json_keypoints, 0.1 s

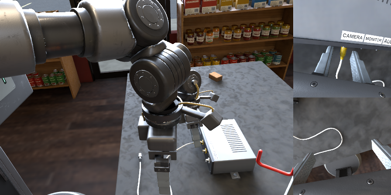R 627 -145 213, 0 0 -100, 0 -100 0, 110. L 713 88 42, 17 -27 -95, 9 -95 29, 34. Camera 652 -441 578, -14 82 -56, 99 11 -9
{"right": {"points": [626.7, -144.5, 332.9, 626.6, -79.5, 212.9, 626.5, -209.5, 212.9]}, "left": {"points": [693.0, 121.1, 155.7, 715.5, 62.8, 49.8, 710.7, 114.1, 34.2]}}

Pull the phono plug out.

{"right": {"points": [626.1, -144.3, 333.3, 626.1, -79.3, 213.3, 626.0, -209.3, 213.3]}, "left": {"points": [693.4, 118.8, 149.5, 716.5, 60.5, 43.7, 711.8, 111.8, 28.1]}}
